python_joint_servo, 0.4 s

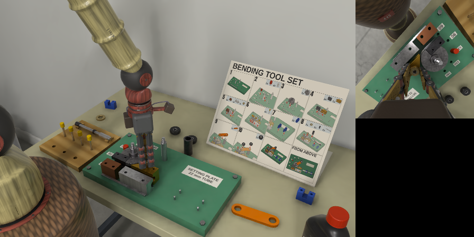R joints -1 -9 54 108 0 26 -153, 406 6 104, 0 0 -100, 44 90 0, 27. Torso joints 277. Base. Camera -3 -655 754, 53 65 -55, 76 -65 -3
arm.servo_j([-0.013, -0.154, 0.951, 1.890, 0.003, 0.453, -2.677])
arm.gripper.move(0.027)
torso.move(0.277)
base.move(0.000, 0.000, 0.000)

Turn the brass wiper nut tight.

arm.servo_j([-0.013, -0.144, 0.945, 1.891, 0.001, 0.449, -1.777])
arm.gripper.move(0.000)
